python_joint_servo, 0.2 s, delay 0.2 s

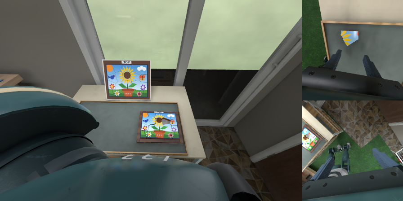R joints -9 132 34 100 -45 100 -150, 361 -316 1281, 0 0 -100, 0 -100 0, 110. L joints 45 118 -104 109 -84 31 94, 109 572 842, 1 0 -100, 95 33 1, 62. Torso joints 440. Base. Head 32 46. Camera 97 42 1369, 59 37 -72, 53 -85 0
right.servo_j([-0.162, 2.303, 0.599, 1.740, -0.784, 1.737, -2.614])
right.gripper.move(0.110)
left.servo_j([0.777, 2.059, -1.818, 1.909, -1.460, 0.545, 1.639])
left.gripper.move(0.062)
torso.move(0.440)
base.move(0.000, 0.000, 0.000)
head.move(0.557, 0.802)

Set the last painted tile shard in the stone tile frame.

right.servo_j([-0.163, 2.304, 0.599, 1.738, -0.784, 1.737, -2.615])
left.servo_j([0.840, 2.048, -1.937, 1.771, -1.295, 0.521, 1.678])
head.move(0.556, 0.801)
